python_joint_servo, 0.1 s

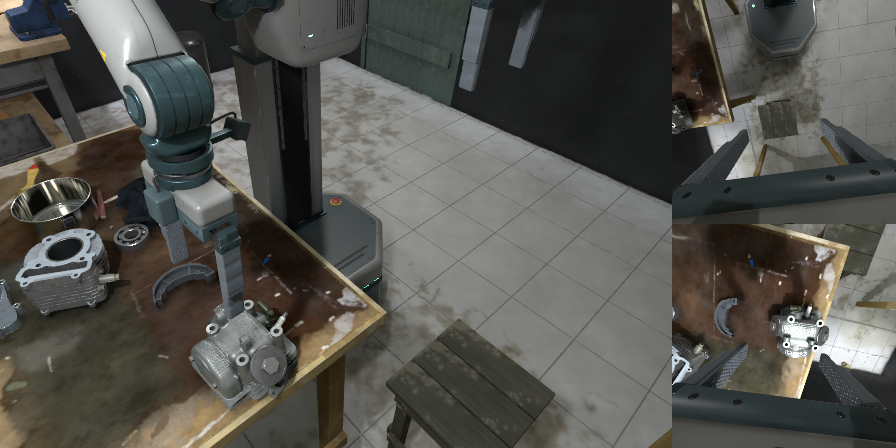R joints -35 134 -2 93 128 -50 90, 552 -592 179, 2 -7 -100, 100 7 1, 128. L joints 111 4 -90 73 -71 97 -109, 616 -72 355, 0 0 -100, 0 100 0, 128. Torso joints 645. Camera 968 -717 633, -56 49 -67, 65 76 1
right.servo_j([-0.612, 2.335, -0.041, 1.619, 2.232, -0.879, 1.569])
right.gripper.move(0.128)
left.servo_j([1.930, 0.062, -1.563, 1.272, -1.235, 1.701, -1.908])
left.gripper.move(0.128)
torso.move(0.645)

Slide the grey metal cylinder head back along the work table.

right.servo_j([-0.556, 2.338, -0.061, 1.683, 2.212, -0.888, 1.608])
left.servo_j([1.929, 0.061, -1.564, 1.271, -1.237, 1.700, -1.909])
